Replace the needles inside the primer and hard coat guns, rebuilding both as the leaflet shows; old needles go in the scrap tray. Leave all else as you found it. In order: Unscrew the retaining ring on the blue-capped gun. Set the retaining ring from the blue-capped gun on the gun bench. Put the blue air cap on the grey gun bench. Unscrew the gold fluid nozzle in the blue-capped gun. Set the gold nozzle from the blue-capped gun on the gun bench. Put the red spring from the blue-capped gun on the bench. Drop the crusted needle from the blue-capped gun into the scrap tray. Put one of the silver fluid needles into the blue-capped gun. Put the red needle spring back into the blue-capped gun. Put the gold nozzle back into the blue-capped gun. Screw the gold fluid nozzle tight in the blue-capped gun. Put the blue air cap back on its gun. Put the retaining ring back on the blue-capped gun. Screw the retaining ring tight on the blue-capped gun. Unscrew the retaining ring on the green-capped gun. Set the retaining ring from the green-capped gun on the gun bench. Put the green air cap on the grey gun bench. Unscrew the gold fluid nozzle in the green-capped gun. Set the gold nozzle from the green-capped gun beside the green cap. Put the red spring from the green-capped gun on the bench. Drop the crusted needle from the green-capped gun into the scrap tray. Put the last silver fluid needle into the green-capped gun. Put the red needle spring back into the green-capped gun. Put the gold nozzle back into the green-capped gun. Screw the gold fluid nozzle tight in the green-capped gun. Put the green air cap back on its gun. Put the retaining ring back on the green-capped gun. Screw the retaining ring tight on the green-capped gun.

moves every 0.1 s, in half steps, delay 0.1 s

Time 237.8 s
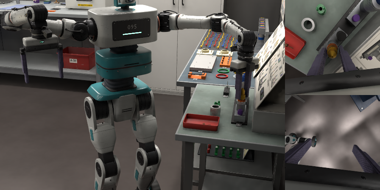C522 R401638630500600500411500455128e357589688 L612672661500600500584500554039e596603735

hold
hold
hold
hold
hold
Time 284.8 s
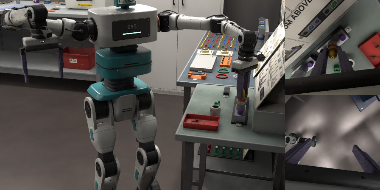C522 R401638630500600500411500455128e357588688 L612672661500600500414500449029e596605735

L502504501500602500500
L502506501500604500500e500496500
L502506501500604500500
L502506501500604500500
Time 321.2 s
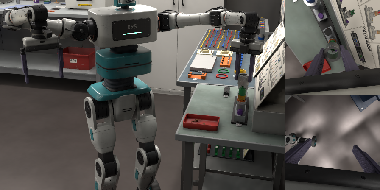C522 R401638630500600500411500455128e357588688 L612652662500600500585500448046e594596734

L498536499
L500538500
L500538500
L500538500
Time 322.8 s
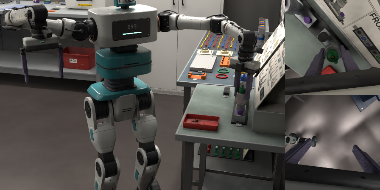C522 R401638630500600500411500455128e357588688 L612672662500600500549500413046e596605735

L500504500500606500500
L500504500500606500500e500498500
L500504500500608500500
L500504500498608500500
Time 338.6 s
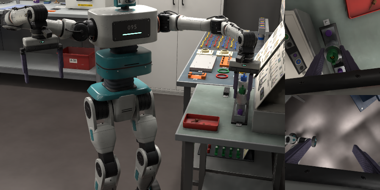C522 R401638630500600500411500455128e357588688 L611673662500600500418500557046e596606735

L502500500500610500500
L502500500500610500500
L500500500498612500500e502498501
L500500500498612500500
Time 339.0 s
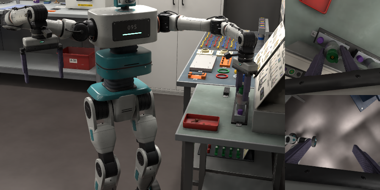C522 R401638630500600500411500455128e357588688 L611673662500600500488500599046e596606735

L500500500498610500500
L500500500498610500500
L500500500498610500500e502496500
L500500500498602500510
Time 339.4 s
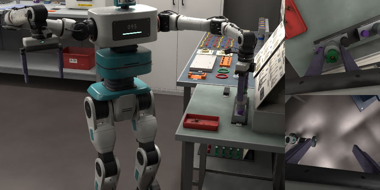C522 R401638630500600500411500455128e357588688 L611673661500600500565500576046e596606735

L500500500498564500500
L500500500498524500500
hold
L500500500500492500500
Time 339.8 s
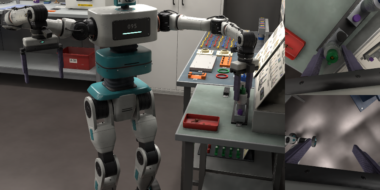C522 R401638630500600500411500455128e357588688 L612673662500600500584500554056e596606735

L500500498500452500500
L500500498500412500500
L500500500500394500500e500498498
L500500500500390500500
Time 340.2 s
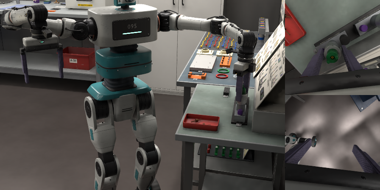C522 R401638630500600500411500455128e357588688 L612673661500600500544500590056e596607735

L500500500500388500500
L500500500500390502500e498496500
L500500500500390502500
L500498500500390500500
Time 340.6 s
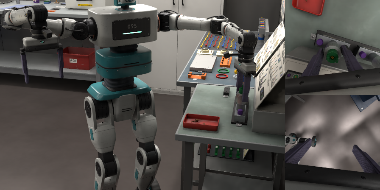C522 R401638630500600500411500455128e357588688 L612673661500600500462500593056e596606735

L498500500500390500500
L500502500500390500500e500498500
L502502500500390500500
L500498500500388500500
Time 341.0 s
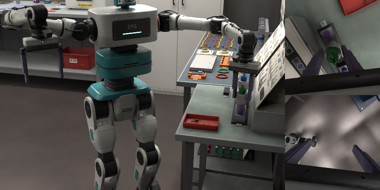C522 R401638630500600500411500455128e357588688 L612673661500600499406500535056e596606735

L499500502500388502500e500496502
L500500500500390502500
L502500500500390500500
L500500500500390500500e500494500
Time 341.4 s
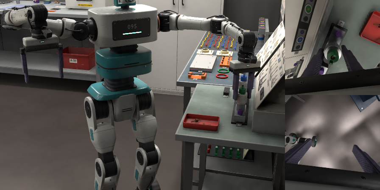C522 R401638630500600500411500455128e357588688 L612673661500600500412500453056e596606735

L498500500500390500500
L500498500500390500500
L500500500500390502500
L500500500500390502500
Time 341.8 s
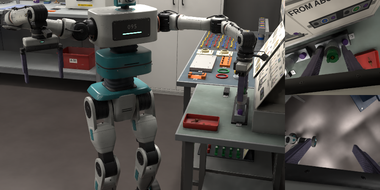C522 R401638630500600500411500455128e357588688 L612673661500600500475500403056e596606735

L500502500500390500500e500498500
L500500500500390500500
L500500500498390500500
L500502500500388500500e500498500
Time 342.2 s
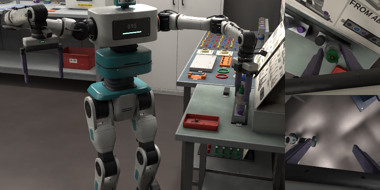C522 R401638630500600500411500455128e357588688 L612673661500600500555500417056e596606735

L500500500500388500500
L500498500500398500500
L500500500500436500500
hold
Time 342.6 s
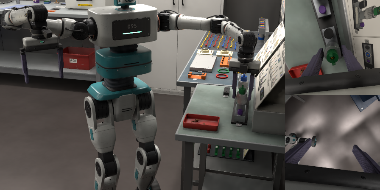C522 R401638630500600500411500455128e357588688 L612673661500600500596500471056e596606735

hold
L500500500500500500460
L500500500500500500460
L500500500500500500460
hold
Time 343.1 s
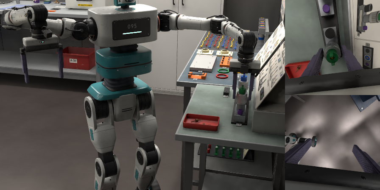C522 R401638630500600500411500455128e357588688 L611673661500600500596500473046e596606735

L502500500500500500490
L502500500500500500490
L502500500500500500490
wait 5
L502500500500544500500e499494504
L502500500500588500500
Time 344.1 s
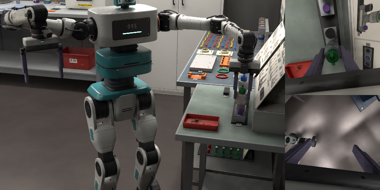C522 R401638630500600500411500455128e357588688 L611673661500600500595500469046e596605735

L502500500500602500500
L502500500500602500500
L502500500500604500500e499496504
L502500500500604500500
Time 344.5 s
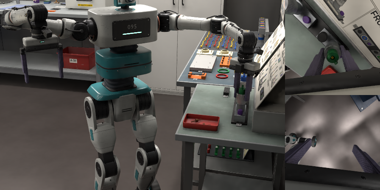C522 R401638630500600500411500455128e357588688 L611673661500600500548500412046e596605735

L502500500500604500500
L502500500498604500500
L502500500500604500500e500500500
L502500500500604500500
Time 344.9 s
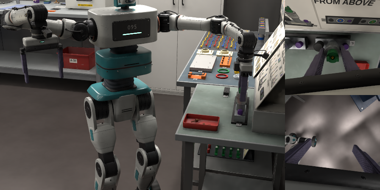C522 R401638630500600500411500455128e357588688 L611673662500600500472500404046e596606735

L502500500498604500500
L502500500498604500500e501496504
L502500500500602500500
L502500500500602500500
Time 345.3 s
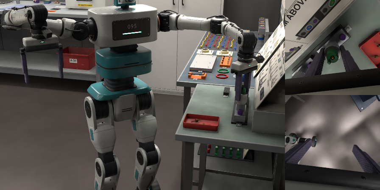C522 R401638630500600500411500455128e357588688 L611673662500600500412500452046e596606735

L501500498498604500500
L502500500498596500500
L502500500500560500500
L502500500500524500500
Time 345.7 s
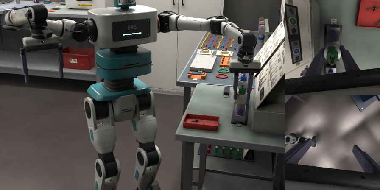C522 R401638630500600500411500455128e357588688 L611673662500600500402500519046e596607735

hold
hold
L502500500500504500519
hold
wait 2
